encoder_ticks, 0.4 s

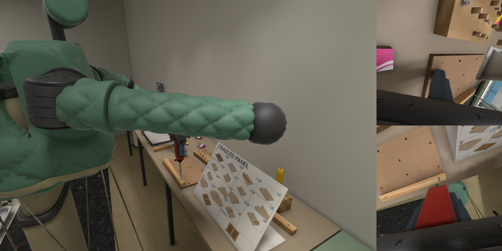R joints 83 22 -105 127 74 -80 106, 472 71 1019, -1 0 -100, 3 -100 0, 42. L joints 62 71 -105 106 123 -29 7, 585 357 827, 10 -67 -73, 11 -72 68, 0. Torso joints 851. Base. Camera 250 -824 1515, 27 89 -36, 95 -31 -3
2990,2295,853,3493,2889,1135,3255,42,2754,2856,851,3250,3447,1715,2132,0,851,0,0,2048

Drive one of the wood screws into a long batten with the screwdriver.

2990,2294,853,3492,2889,1135,3255,32,2755,2849,841,3245,3431,1722,2145,0,850,0,0,2048
